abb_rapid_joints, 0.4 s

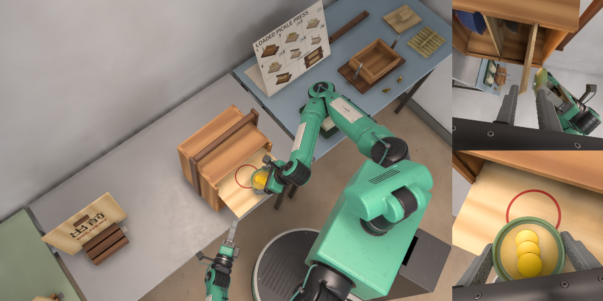R joints 59 33 -83 141 -147 102 83, 410 -68 293, 51 12 -85, 23 -97 0, 91. L joints 30 64 -77 117 13 28 -60, 410 119 245, 26 -96 1, 0 1 100, 26. Torso joints 812. Base. Camera 256 446 1765, 21 -34 -92, -85 -53 1
T_ROB_R: MoveAbsJ [58.8,32.8,-82.7,141.0,-147.1,101.6,82.8], vmax, fine, tool0;
T_ROB_R: g_MoveTo 91.3;
T_ROB_L: MoveAbsJ [30.0,63.6,-77.0,116.9,12.7,28.1,-59.6], vmax, fine, tool0;
T_ROB_L: g_MoveTo 25.6;
Set_torso [811.9];
Set_base [0.0,0.0,0.0];

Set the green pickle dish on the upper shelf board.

T_ROB_R: MoveAbsJ [58.8,33.1,-82.5,140.4,-147.0,100.9,82.3], vmax, fine, tool0;
T_ROB_R: g_MoveTo 81.4;
Set_base [-0.1,-0.1,0.0];
